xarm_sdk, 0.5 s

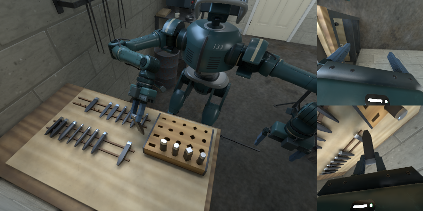R 576 -80 179, 69 13 -71, 18 92 34, 27. L 379 420 114, 0 0 -100, 0 100 0, 110. Base. Camera 852 190 664, -58 -35 -74, -53 85 1
right.set_servo_cartesian([575.8, -80.1, 178.7, 154.6, 38.2, 152.7])
right.set_gripper_position(212)
left.set_servo_cartesian([379.0, 420.3, 113.8, 180.0, 0.0, -180.0])
left.set_gripper_position(850)
base.move(0.0, 0.0, 0.0)

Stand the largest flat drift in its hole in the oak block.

right.set_servo_cartesian([585.0, 1.1, 177.5, 179.5, 45.2, 190.2])
right.set_gripper_position(0)
left.set_servo_cartesian([378.5, 420.4, 113.8, 180.0, 0.0, -180.0])
base.move(0.0, -0.3, 0.0)
